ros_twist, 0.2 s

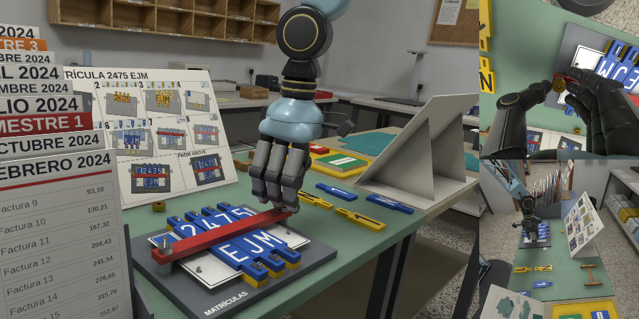R 607 101 84, 0 0 -100, -46 89 0, 25, tips 0 -25 176, 30 23 179, 0 23 179, -30 23 178. Base. Camera 97 511 335, 82 -49 -29, -49 -87 9

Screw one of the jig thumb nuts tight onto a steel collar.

twist: {linear: {x: -0.002, y: -0.001, z: -0.001}, angular: {x: 0.01, y: 0.00, z: 0.03}}
gripper: {position: 0.010}
thumb: {thumb_x: 0.000, thumb_y: 0.007, thumb_z: -0.004}
index: {index_x: 0.000, index_y: -0.006, index_z: -0.002}
middle: {middle_x: 0.000, middle_y: -0.002, middle_z: -0.004}
ring: {ring_x: 0.000, ring_y: -0.005, ring_z: -0.006}
cmd_vel: {linear: {x: 0.000, y: 0.000}, angular: {z: 0.00}}
